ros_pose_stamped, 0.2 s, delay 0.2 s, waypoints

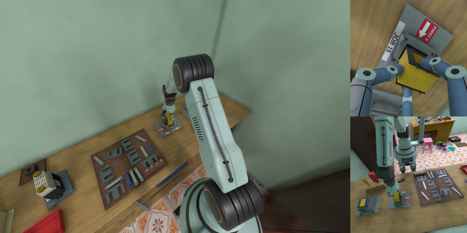R 543 -145 115, 5 1 -100, 100 -7 5, 37, tips 0 -18 144, 29 13 147, -28 13 147. Base. Camera 34 164 768, 55 -39 -73, -58 -82 0
pose: {position: {x: 0.5428, y: -0.1450, z: 0.1155}, orientation: {x: 0.732, y: 0.681, z: 0.020, w: 0.013}}
gripper: {position: 0.0374}
thumb: {thumb_x: 0.0000, thumb_y: -0.0176, thumb_z: 0.1436}
index: {index_x: 0.0287, index_y: 0.0134, index_z: 0.1465}
middle: {middle_x: -0.0279, middle_y: 0.0130, middle_z: 0.1466}
base: {forward: 0.0000, left: 0.0000, turn_left: 0.000}

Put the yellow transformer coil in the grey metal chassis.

pose: {position: {x: 0.5420, y: -0.1443, z: 0.1176}, orientation: {x: 0.732, y: 0.681, z: 0.021, w: 0.015}}
gripper: {position: 0.0229}
thumb: {thumb_x: 0.0000, thumb_y: -0.0097, thumb_z: 0.1393}
index: {index_x: 0.0007, index_y: 0.0043, index_z: 0.1345}
middle: {middle_x: 0.0000, middle_y: 0.0047, middle_z: 0.1345}
base: {forward: 0.0001, left: -0.0001, turn_left: 0.000}
